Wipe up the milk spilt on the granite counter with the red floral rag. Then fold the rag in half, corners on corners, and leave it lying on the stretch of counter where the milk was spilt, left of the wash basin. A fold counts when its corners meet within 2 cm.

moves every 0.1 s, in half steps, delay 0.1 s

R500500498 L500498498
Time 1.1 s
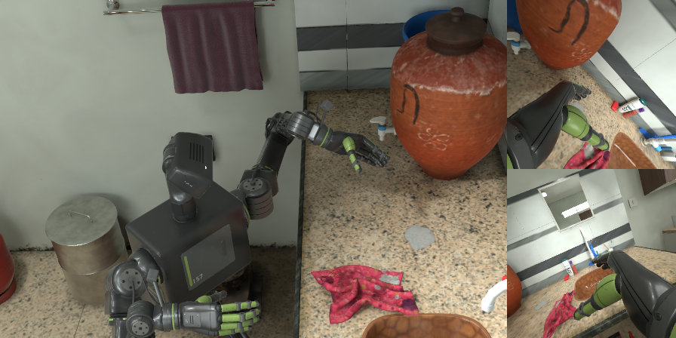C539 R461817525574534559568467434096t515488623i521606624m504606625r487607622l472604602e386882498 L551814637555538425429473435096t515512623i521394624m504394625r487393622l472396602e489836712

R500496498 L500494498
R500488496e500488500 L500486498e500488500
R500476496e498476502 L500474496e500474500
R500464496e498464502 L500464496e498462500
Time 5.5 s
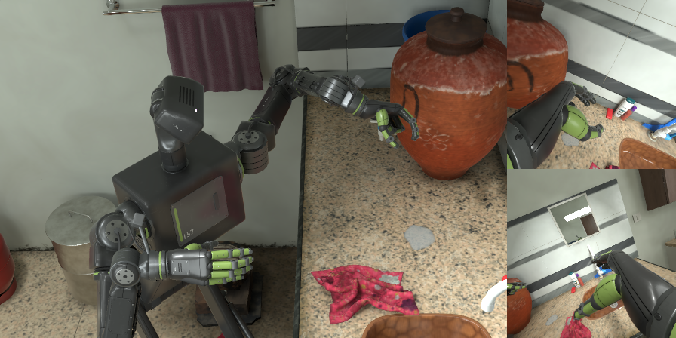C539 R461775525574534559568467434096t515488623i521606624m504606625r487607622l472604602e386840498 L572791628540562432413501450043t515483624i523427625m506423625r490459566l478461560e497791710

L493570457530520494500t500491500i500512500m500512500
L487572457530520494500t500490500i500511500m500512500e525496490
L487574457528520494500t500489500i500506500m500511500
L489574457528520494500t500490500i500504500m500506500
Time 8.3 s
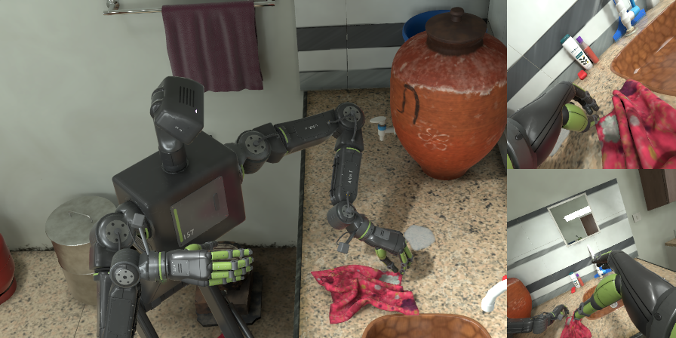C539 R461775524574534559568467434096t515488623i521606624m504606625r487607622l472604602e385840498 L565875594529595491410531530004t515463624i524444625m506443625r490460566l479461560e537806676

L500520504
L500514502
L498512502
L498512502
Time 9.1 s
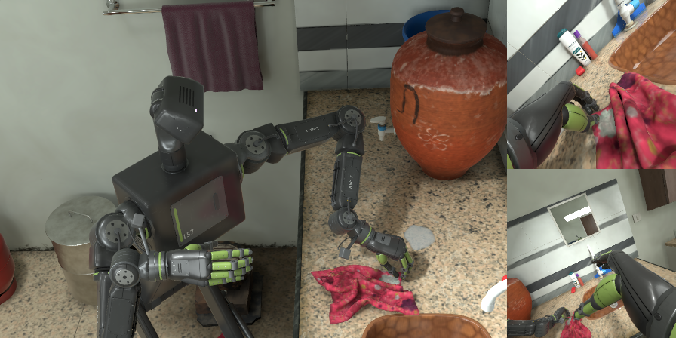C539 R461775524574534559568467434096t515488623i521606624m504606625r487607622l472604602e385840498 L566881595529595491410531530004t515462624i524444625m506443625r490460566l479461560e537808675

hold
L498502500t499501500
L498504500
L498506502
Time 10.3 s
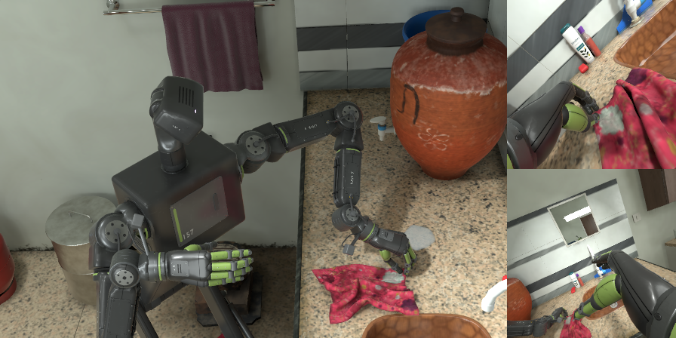C539 R461775524574534559568467434096t515488623i521606624m504606625r487607622l472604602e385840498 L569881600529595491409531527002t517461624i524444625m506443625r490460566l479461560e536806677

L544504571500486500500t496506502
L543504573502486500500
L545504575502486500500t495507501
L545506573500486500500
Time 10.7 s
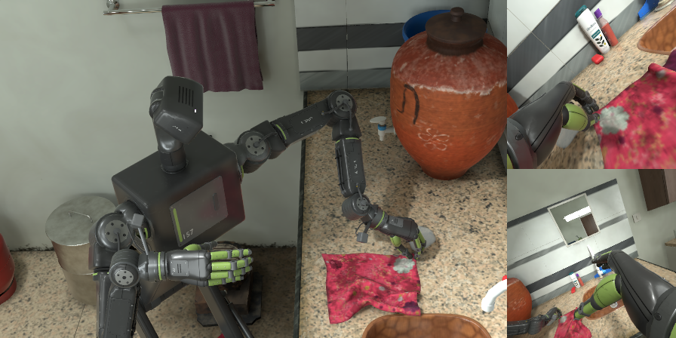C539 R461775524574534559568467434096t515488623i521606624m504606625r487607622l472604602e385840498 L579881614530595494407531518002t517461624i524444625m506443625r490460566l479461560e532800684

L545506573500486500500t495507501
L549506573502484500500
L554506570502484498500t495507501
L560508562502486498500
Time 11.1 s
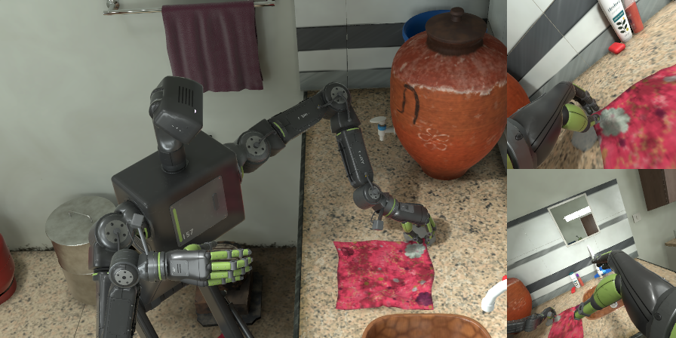C539 R461775524574533559568467434096t515488623i521606624m504606625r487607622l472604602e385840498 L589880628531595497405531508004t516463624i524444625m506443625r490460566l479461560e529796688

L565508556502486498500t494506501
L569508550502486496500
L573508549502486496500t495504501
L573510549502486496500
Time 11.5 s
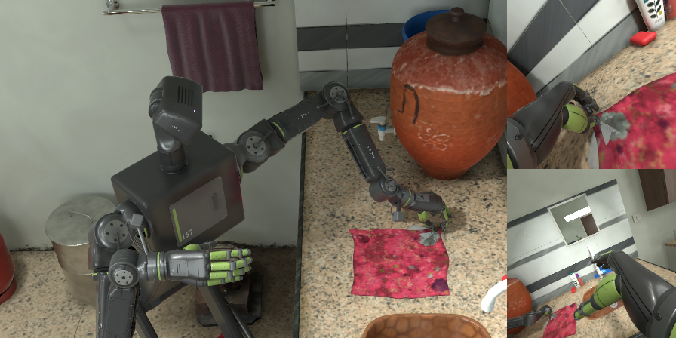C539 R460775524574533559568467434096t515488623i521606624m504606625r487607622l472604602e385840498 L603880639533594500406533499006t514465625i524444625m506443625r490460566l479461560e529796688

L571510547500486496500t496503501
L565510542502486496500
L558510536502488496500t497502501
L542506527
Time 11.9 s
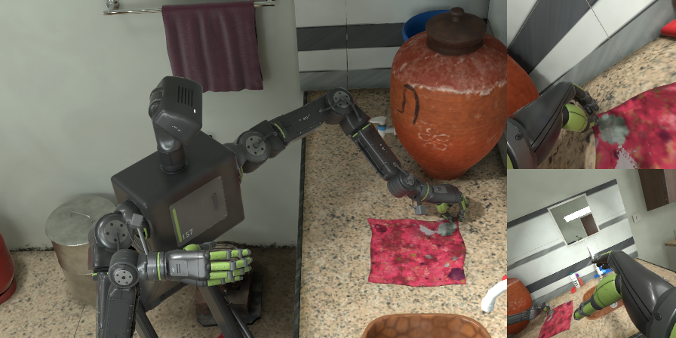C539 R460775524574533559568467434096t515488623i521606624m504606625r487607622l472604602e385840498 L617880647535594503407535490006t513465625i524444625m506443625r490460566l479461560e531799685

L529500518502496498500
L517490509t499502500
L508478504500498500500t499500500
L502466502t501499499
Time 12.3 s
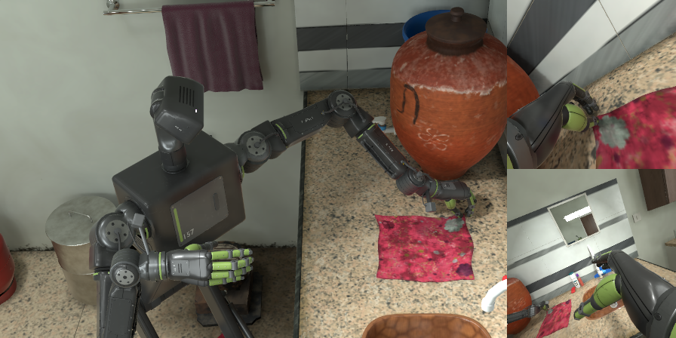C539 R461775524574534559568467434096t515488623i521606624m504606625r487607622l472604602e385840498 L623879650535594505407535488008t512466625i524444625m506443625r490460566l479461560e532800684

L498464500500500502500t502497499
L496476500t503498499
L496488500
Lt501499500
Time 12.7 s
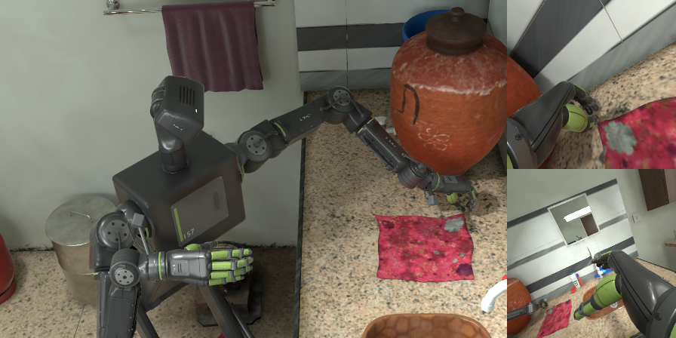C539 R461775524574534559568467434096t515488623i521606624m504606625r487607622l472604602e385840498 L623874650534594505407534488005t514463624i524444625m506443625r490460566l479461560e531798685

hold
L498498500
hold
L496496500
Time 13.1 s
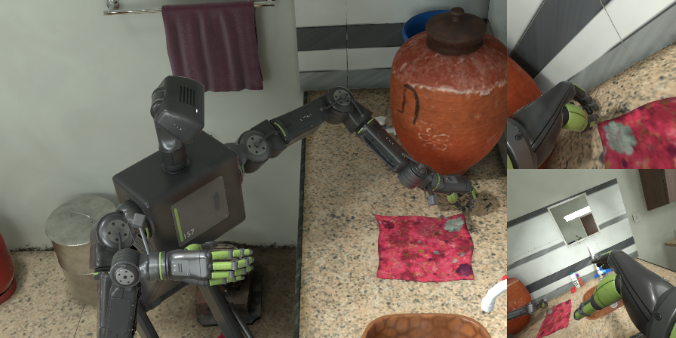C539 R461775524574534559568467434096t515488623i521606624m504606625r487607622l472604602e385840498 L623874650534594505407534487004t515463624i524444625m506443625r490460566l479461560e531798685

L494494500
hold
hold
hold
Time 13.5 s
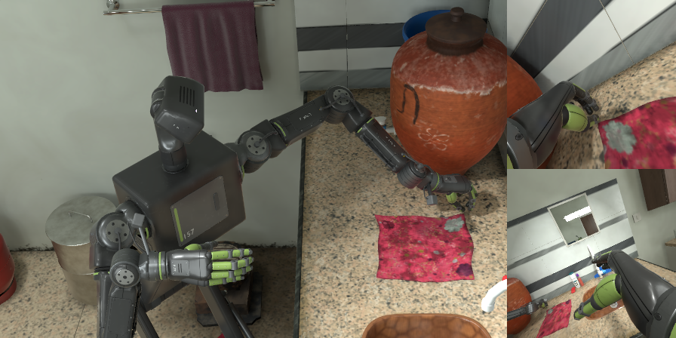C539 R461775524574534559568467434096t515488623i521606624m504606625r487607622l472604602e385840498 L622873650534594505407534487004t515463624i524444625m506443625r490460566l479461560e531798686

hold
Ri501500500r500492501l500499501
Ri502500500m501500500r500462496l502480507
Rm502500500r502437471l505448498
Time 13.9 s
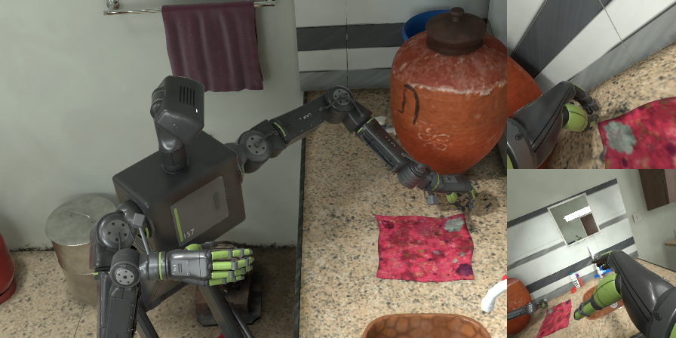C539 R461775524574534559568467434096t515488623i522605624m504606625r487601622l472603603e385840498 L622873650534594505407534487004t515463624i524444625m506443625r490460566l479461560e531798686

Ri502500500m502500500r502447450l507438471
Rr502474452l505459452
Rr501496473l502487464
Rl500500483
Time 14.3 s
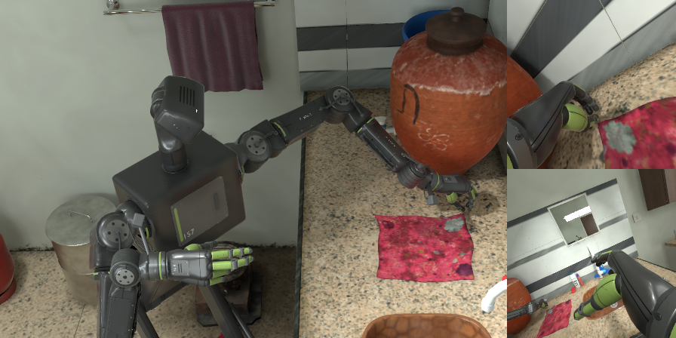C539 R461775524574534559568467434096t515488623i524605624m506606625r489540572l479538569e385840498 L622873650534594505407534487004t515463624i524444625m506443625r490460566l479461560e531798686

hold
R504506502498498502500t500511501i500485501m500488500r500500499l501501497 L479492489500502500500
R516522507494496506500t500512501r500500499 L448482465500508500500
R523532511490494507500t500514501i500488500m500488500 L425472447500512498500
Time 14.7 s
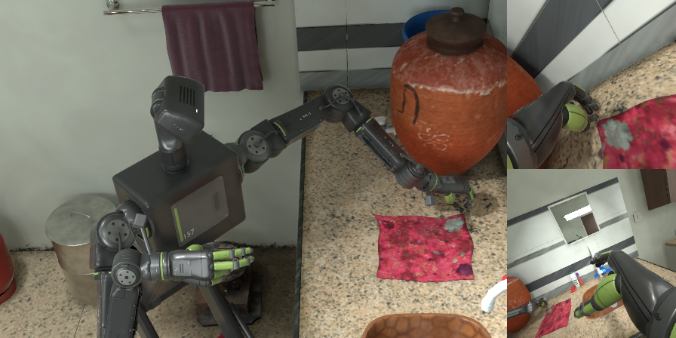C539 R462776525573535559569467435089t515494624i524596626m506600625r490540567l479539561e385840498 L619873648534594504407534489004t515463624i524444625m506443625r490460566l479461560e530797686

R525536512487492509500t500512500i500489500m500488500l500500499 L415470443500514500500e480484525
R525534512487492509500t500513500i500488500m500488500 L415476443500514500500e483492519
R527534512489492509500t500512500i500488500m500488500 L419486443500514502500
R527534512489494509500t500511500i500495500m500488500 L421498445500514504500
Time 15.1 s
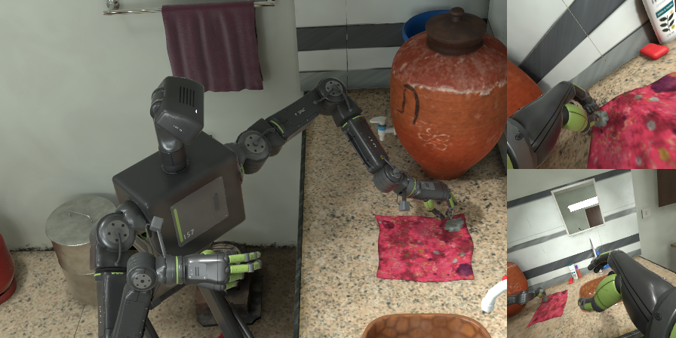C539 R468784527566545559574467442058t515510624i524581626m506584625r490540566l479539560e387841499 L602868636535594501406535498004t515463624i524444625m506443625r490460566l479461560e526794691

R527536510487494509500t500503500i500495500m500495500 L423510445500514504500
R527534512487492509500t500502500m500495500 L425514445500514504500
R527534512489492509500t500499500i500499500m500499500 L425516445500514504500
R527534512489494509500t500507499i499497499m500495499r500500499l500500499 L427516449500514504500
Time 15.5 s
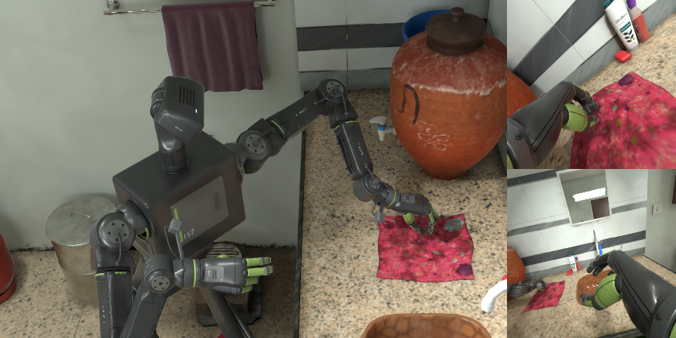C539 R475793529559555559580468449044t515516625i524575626m506576625r490540566l479539560e390842499 L586870624532595498406532508004t515463624i524444625m506443625r490460566l479461560e526794690

R525534512487494509500t500503500i500499500m500499500r500501500l501500500e522504505 L431516452500514504500
R527536512487494509500t500507499i500496499m500496499r500500499l500500499 L442518460500512504500
R527536512489492509500t500499500i500501500m500501500r500500501l500500501 L463520476
R527534512489492509500 L483522489
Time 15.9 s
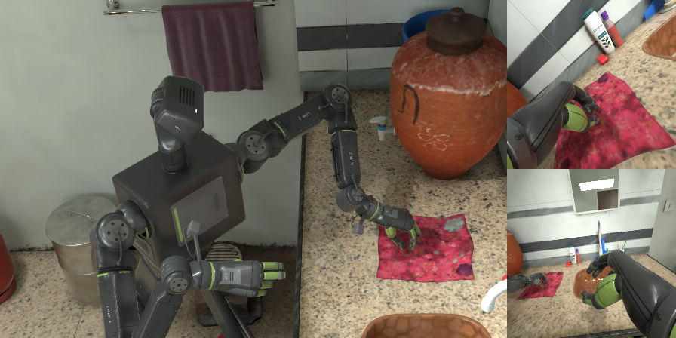C539 R482801532552564556585470456036t515521624i524572625m506572625r490540565l479539559e394842500 L573875614529596495406529517004t515463624i524444625m506443625r490460566l479461560e529797687

R527534512487494509500 L492522497
R527534512487494509500 L496520500
R527534512489494509500 L498516500
R527534512489492509500 L494512500500502500500
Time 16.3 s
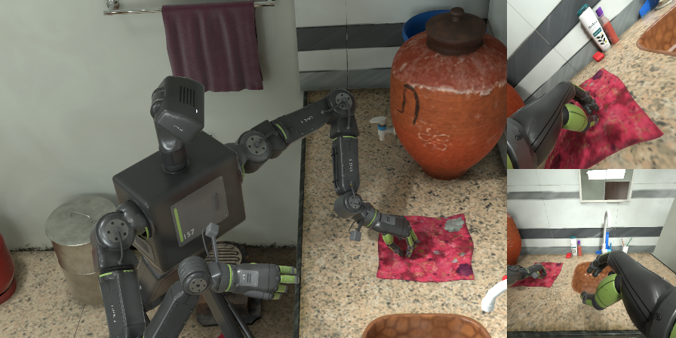C539 R488810534544573553589473463040t515519624i523574625m506574625r490540566l478539560e398842500 L572880613529596495406529517004t515463624i524444625m506443625r490460566l479461560e531799685

R527534512487492509500 L488506497
R527536512487494509500 L476502494502504504500
R527536512489494509500 L465502490502506506500t501503501
R527534512490492507500e527502510 L451500487501506508500t501505501
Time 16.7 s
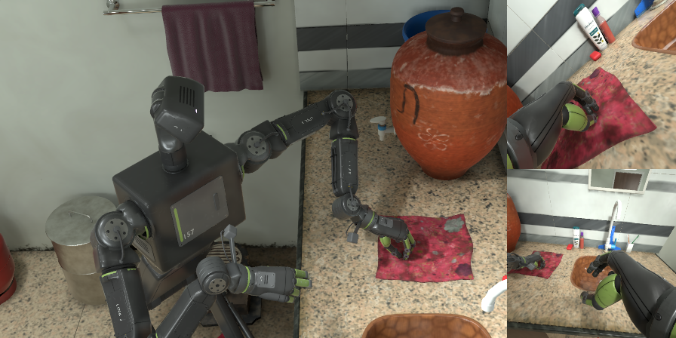C539 R494818536535580549593477470040t515519624i523574625m506574625r490540566l478539560e403841501 L569881613527596495406528519001t514459623i524444625m506443625r490460566l479461560e531800684

R527534512488492507500e529502512 L439500482503508510500
R527536514487494509500 L435500482503510510500t501507501
R527536512487494509500 L433500482503510510500t501507502
R529536512487494509500 L435500482503510510500
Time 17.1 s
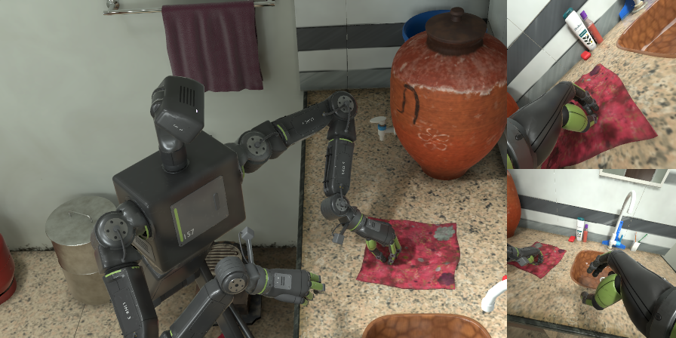C539 R501826539527586543596482477040t515519624i523574625m506574625r490540566l479539560e409841503 L557881609521598495406521525002t515461623i524444625m506443625r490460566l479461560e532801684

R529534512489492509500 L441500482501508510500t501506502
R527534512489492509500 L453500487501506510500t501506502
R527534514487494509500 L468498492502504506500
R527536514487494509500 L482490495502504504500
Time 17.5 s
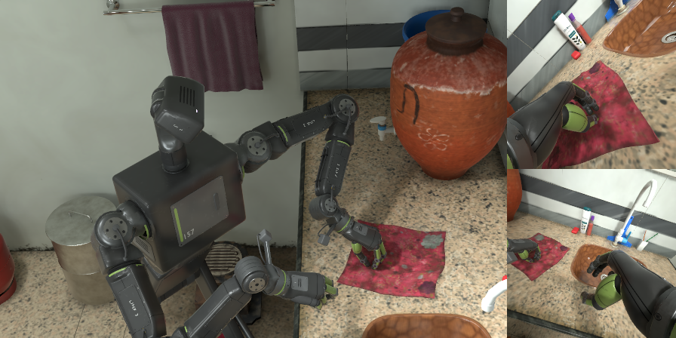C539 R507835541518591537598487484040t515519624i523574625m506574625r490540566l479539560e415839504 L547881606514599496406515530004t515463624i524444625m506443625r490460566l479461560e533802682

R529536514489492509500e528482502 L490480497
R529534514490492507500e524470494 L496470500500500502500t501501500
R527534514488494507500e526466494 L500466500502500502500t500497499
R519528509490496505500e520474497 L500472500t499496499
